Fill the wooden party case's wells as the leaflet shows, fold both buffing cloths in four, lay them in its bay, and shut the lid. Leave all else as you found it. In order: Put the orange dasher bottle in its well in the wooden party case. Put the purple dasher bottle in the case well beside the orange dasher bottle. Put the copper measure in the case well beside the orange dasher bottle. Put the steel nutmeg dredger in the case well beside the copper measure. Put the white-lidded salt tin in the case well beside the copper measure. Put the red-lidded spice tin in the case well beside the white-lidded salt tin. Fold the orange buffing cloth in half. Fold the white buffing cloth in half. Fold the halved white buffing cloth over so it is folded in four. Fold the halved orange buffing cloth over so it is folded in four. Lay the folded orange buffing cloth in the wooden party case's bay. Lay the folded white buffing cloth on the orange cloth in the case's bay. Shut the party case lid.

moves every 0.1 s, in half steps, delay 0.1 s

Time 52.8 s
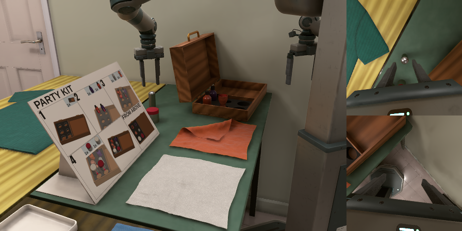C523 R642608594500600500595500531128e706570546 L470613606500600500595500531056e460509529

L502570499499500502489
L502564499
L501554498
L500534500
L501516498
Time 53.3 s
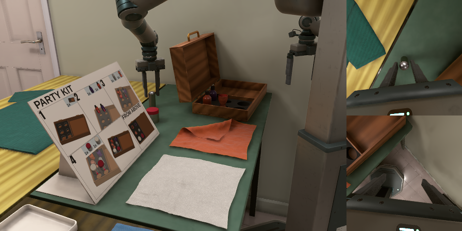C523 R642608595500600500595500531128e706570546 L471625606500600500595500531045e465516533

hold
L502496499500500500475
L502496499
hold
hold
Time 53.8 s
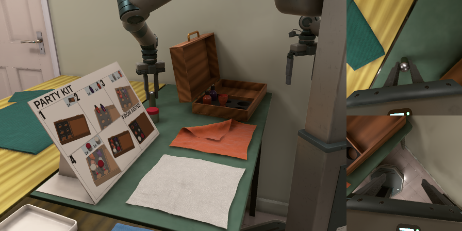C523 R642608595500600500595500531128e706570546 L470627606500600499595500531032e465516533

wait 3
L502468499
L502438499
L501402498
L502382494e464438480
L500370485e460432471
